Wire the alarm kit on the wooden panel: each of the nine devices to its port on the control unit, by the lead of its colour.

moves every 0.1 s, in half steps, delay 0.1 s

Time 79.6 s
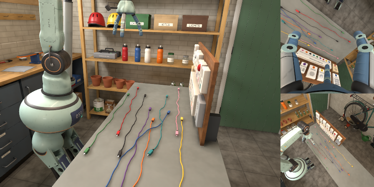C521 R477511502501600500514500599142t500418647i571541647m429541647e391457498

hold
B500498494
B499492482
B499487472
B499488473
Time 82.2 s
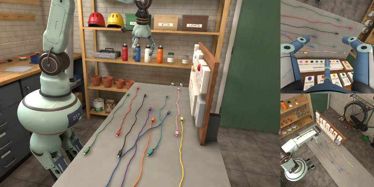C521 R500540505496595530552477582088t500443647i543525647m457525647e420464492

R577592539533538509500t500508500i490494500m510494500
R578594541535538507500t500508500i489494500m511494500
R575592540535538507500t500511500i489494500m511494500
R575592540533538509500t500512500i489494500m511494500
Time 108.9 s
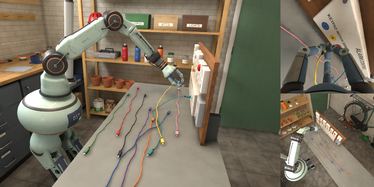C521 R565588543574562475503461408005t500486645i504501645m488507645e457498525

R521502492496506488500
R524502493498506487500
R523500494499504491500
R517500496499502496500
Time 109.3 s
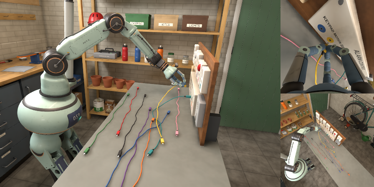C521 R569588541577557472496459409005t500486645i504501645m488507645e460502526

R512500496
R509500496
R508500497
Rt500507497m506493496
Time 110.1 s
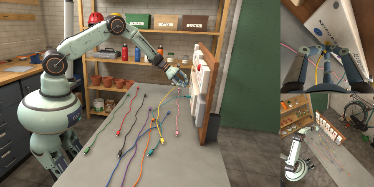C521 R571588541578556471495459409004t500487645i503501645m488507645e460503526

R508504497t500511494i495497497m512490492
R511506495m512489492
R513506494
R515508494
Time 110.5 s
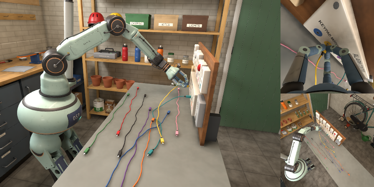C521 R572588541578555471495459409003t500487645i503501644m488507645e461504526

R515508494
hold
hold
R504508495497498492500t500508496i497498498m509492494
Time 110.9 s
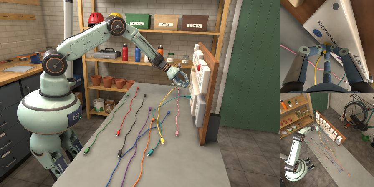C521 R573588541578555471495459409003t500487645i503501644m488507645e461504526

R498510497494496485500t500503499i499499500m503497499
R493510497491494477500t500499500i501501500m499500500
R487510499490492473500t500497500i502502500m497501500
R481510504491490470500i503502500
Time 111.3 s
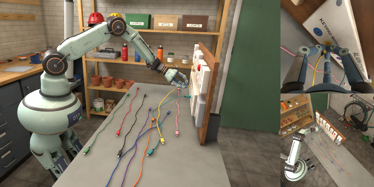C521 R571589540587541472492455411007t500485645i504502644m487508646e461505527

R475512506490488468500i502501500
R477512506490488468500
R481510508492490471500t500501500m501499500
R489506505494494482500t500502500i501501500
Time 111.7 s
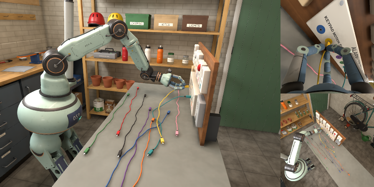C521 R567591542596518477489451413010t500484645i506503644m486508645e463510529

Rt500500501i508505501m500500501
Rt500498501i509505502m499501501
R500500500t500497501i508505502m498501501
Rt500498501
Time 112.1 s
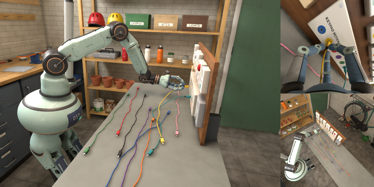C521 R566591542596515478488451414016t500483646i513507646m486508646e464511529

hold
Rm499501500
Rt500499500i501501500
Rt500505500i496498500m504498500
R500504497m504498500
R499506496
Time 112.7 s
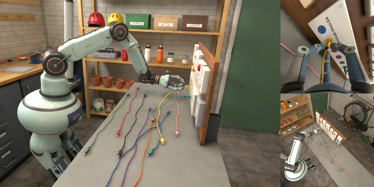C521 R566592542596515478488451414014t500485646i513508647m487508646e464511529

R499506496t500505500i496497500m504498500
R499504498t500504500i496497500m504498500
Rt500505500i496498500m504498500
Rt500505500i495498500m504498500
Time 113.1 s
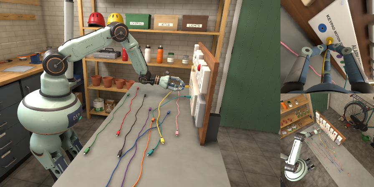C521 R566592541596515478488451414005t500490647i509505647m491505646e464512529

Rt500505500i500500499m504498500
Rt500501500i498499499m500499500
R502500499t500511494i485491491m513492492
Rt500520487i475485482m523486482
Ri474485482m524486482
